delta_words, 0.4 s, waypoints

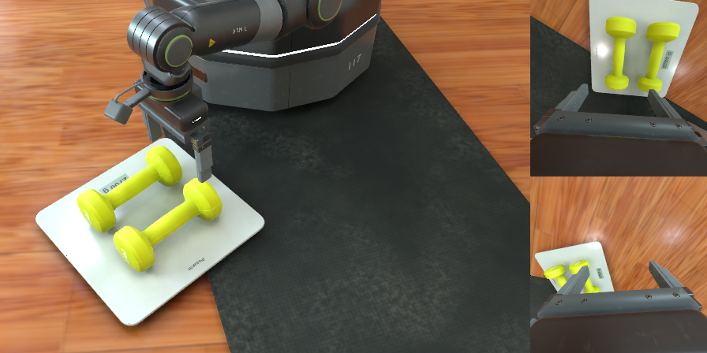R -440 597 685, 0 100 0, -61 0 79, 110. L -124 648 609, 1 100 0, -70 1 71, 110. Camera 852, 1 76 65, 100 -1 0

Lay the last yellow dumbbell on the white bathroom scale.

done
